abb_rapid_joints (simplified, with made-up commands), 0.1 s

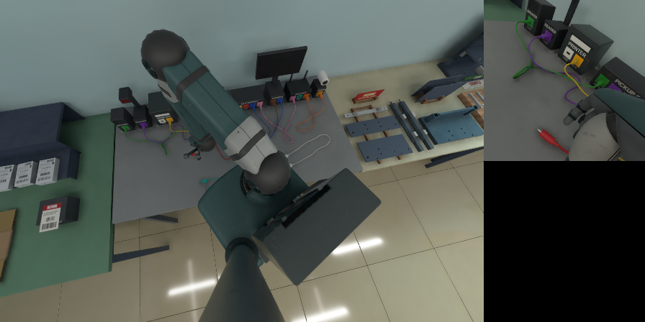R joints -10 56 134 -44 25, 429 93 52, -7 24 -97, 98 -17 -11, 46, tips 15 5 122, 15 89 125, 6 44 74. Torso joints 778. Base. Head -38 69. Camera -16 139 903, 29 -22 -93, -61 -79 0
MoveAbsJ [-10.0,56.4,134.5,-43.6,24.8], v10, fine, tool0;
g_MoveTo 45.8;
Set_thumb [15.3,5.3,122.0];
Set_index [15.3,88.6,124.6];
Set_middle [6.5,43.7,74.2];
Set_torso [777.7];
Set_base [0.0,0.0,0.0];
Set_head [-37.6,68.7];

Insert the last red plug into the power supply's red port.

MoveAbsJ [-8.9,57.2,135.2,-47.8,26.8], v200, fine, tool0;
g_MoveTo 29.9;
Set_thumb [16.3,16.6,106.7];
Set_index [16.3,77.2,107.4];
Set_middle [5.7,43.5,73.8];
Set_base [0.3,0.0,0.0];
